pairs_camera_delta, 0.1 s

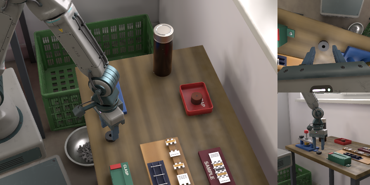R -89 114 1414, 2 66 75, -57 -61 55, 49. Base. Camera 1180, -2 -66 -75

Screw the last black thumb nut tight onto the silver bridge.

position x=+1 y=+3 z=+4 rotation rx=+0.0 ry=+0.0 rz=+0.0 | base forward=+0 left=+0 turn_left=+0.0
